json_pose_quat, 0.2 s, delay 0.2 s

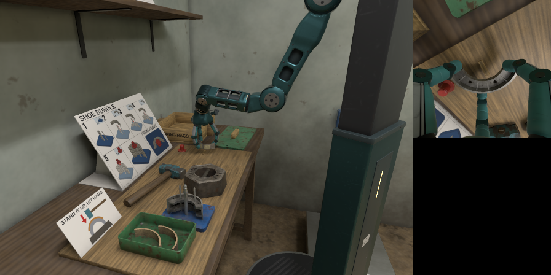R 483 162 62, 1 -3 -100, -92 38 -2, 66, tips 0 -46 152, 40 23 153, -28 16 157. Base. Camera -413 839 501, 74 -57 -35, -62 -79 -2
{"arm": {"position": [0.483, 0.162, 0.062], "rotation": [0.006, 0.556, -0.831, 0.016], "gripper": 0.066, "thumb": [0.000, -0.046, 0.152], "index": [0.040, 0.023, 0.153], "middle": [-0.028, 0.016, 0.157]}, "base": [0.000, 0.000, 0.000]}

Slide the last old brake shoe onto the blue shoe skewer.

{"arm": {"position": [0.479, 0.177, 0.065], "rotation": [0.006, 0.523, -0.852, 0.007], "gripper": 0.051, "thumb": [0.000, -0.042, 0.151], "index": [0.036, 0.021, 0.152], "middle": [-0.015, 0.009, 0.153]}}
